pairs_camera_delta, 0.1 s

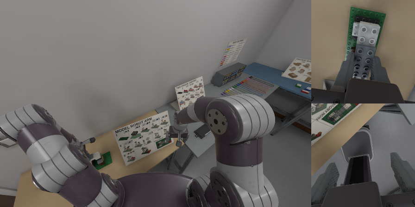R 123 225 637, 0 72 69, 100 -1 1, 94. L -450 356 679, 0 73 69, -49 -60 63, 31. Base. Camera 872, 0 -72 -69

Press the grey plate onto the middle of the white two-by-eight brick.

R: position x=+0 y=+0 z=+0 rotation rx=+0.0 ry=+0.0 rz=+0.0 | L: position x=-1 y=+2 z=-1 grip=-8 | base forward=+0 left=+0 turn_left=+0.0
